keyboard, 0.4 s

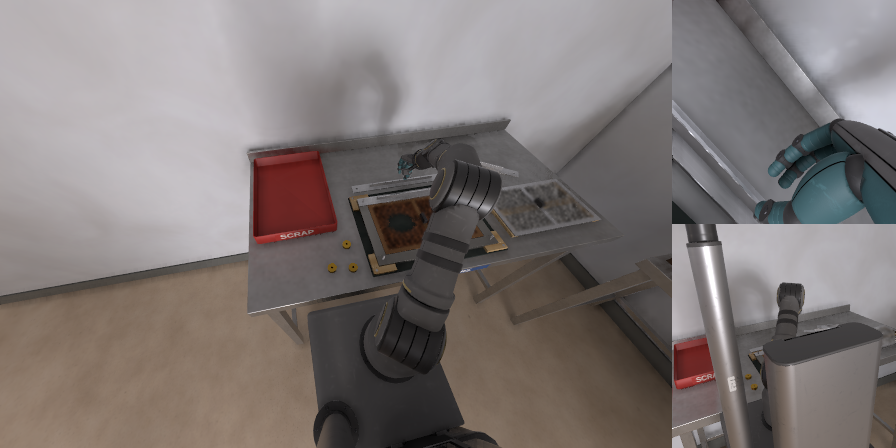R 258 584 652, 2 100 8, -22 -7 97, 21, tips 13 23 104, 20 57 106, 6 56 105. Base. Head -12 54. Camera 629, 0 81 58, 100 0 0

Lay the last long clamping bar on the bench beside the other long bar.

> d11 r6 s51 k3 e1 z3
